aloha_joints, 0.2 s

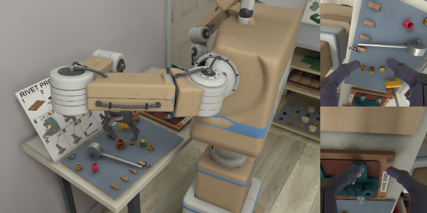R joints 84 57 -118 126 -50 -18 -20, 264 -265 56, 3 23 -97, -99 17 1, 46, tips 0 -32 146, 0 30 146. L joints 98 40 -102 125 -71 -1 6, 322 201 166, 3 -17 -98, 98 18 0, 46, tips 0 32 146, 0 -31 146. Torso joints 560. Base. Camera -170 881 853, 38 -74 -56, -89 -46 0
[1.716, 0.694, -1.784, 2.190, -1.234, -0.011, 0.096, 0.36, 0.000, 0.032, 0.146, 0.000, -0.031, 0.146, 1.472, 0.990, -2.061, 2.207, -0.876, -0.309, -0.342, 0.36, 0.000, -0.032, 0.146, 0.000, 0.030, 0.146, 0.560, 0.000, 0.000, 0.000]

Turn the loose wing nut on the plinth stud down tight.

[1.716, 0.695, -1.784, 2.190, -1.234, -0.012, 0.096, 0.37, 0.000, 0.032, 0.146, 0.000, -0.031, 0.146, 1.450, 0.969, -2.064, 2.254, -0.877, -0.364, -0.294, 0.34, 0.000, -0.029, 0.146, 0.000, 0.030, 0.146, 0.560, 0.000, 0.000, 0.000]
